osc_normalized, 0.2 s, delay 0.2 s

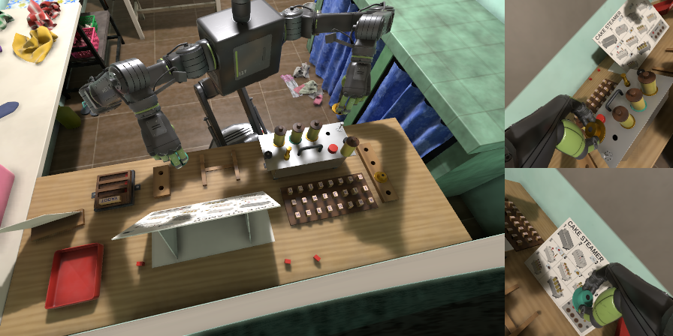R 387 -417 1091, 0 -1 -100, 100 -3 0, 23, tips 15 26 124, 24 64 125, 6 65 125, -10 43 56, -22 42 51. L 459 123 1059, -1 0 -100, -77 64 1, 23, tips 15 -27 124, 24 -65 125, 7 -65 125, -10 -43 56, -22 -42 51. Base. Camera 774 -417 1645, -40 25 -88, 52 86 1

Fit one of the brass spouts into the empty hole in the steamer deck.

[-0.007, -0.102, -0.011, -0.014, -0.029, -0.070, 0.82, 0.000, 0.000, 0.000, 0.000, 0.000, 0.000, 0.000, 0.000, 0.000, 0.000, 0.000, 0.000, 0.000, 0.000, 0.000, 0.003, -0.007, -0.088, 0.003, 0.002, -0.028, 0.83, 0.000, 0.000, 0.000, 0.000, 0.000, 0.000, 0.000, 0.000, 0.000, 0.000, 0.000, 0.000, 0.000, 0.000, 0.000, 0.000, 0.000, 0.000]
